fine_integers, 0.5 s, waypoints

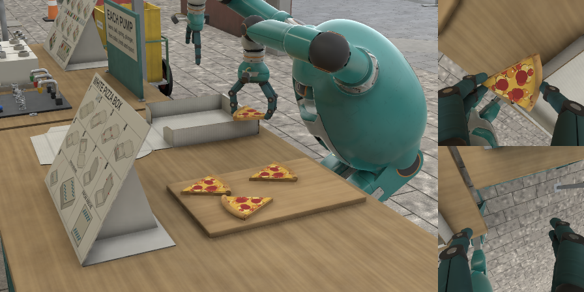R 438 -307 171, -1 -28 -96, -6 -96 28, 126, tips 0 -75 145, 12 73 147, -12 74 147. L 384 180 97, 0 0 -100, 79 -62 0, 86, tips 0 55 145, 12 -47 146, -12 -48 146. Base. Camera 907 1736 647, -24 -90 -37, -96 26 0
43842,-30733,17081,28564,-810,-5,12610,0,-7512,14521,1151,7341,14697,-1152,7399,14697,38361,17968,9738,-28239,-13751,-61,8566,0,5547,14548,1152,-4691,14644,-1152,-4767,14648,0,0,0

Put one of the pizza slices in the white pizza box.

43823,-30751,17082,28572,-810,-11,12577,0,-7514,14517,1152,7349,14691,-1152,7321,14714,41461,1713,9374,-30379,-8116,-95,7130,0,4665,14601,1151,-3997,14636,-1151,-4172,14636,-5,-17,1
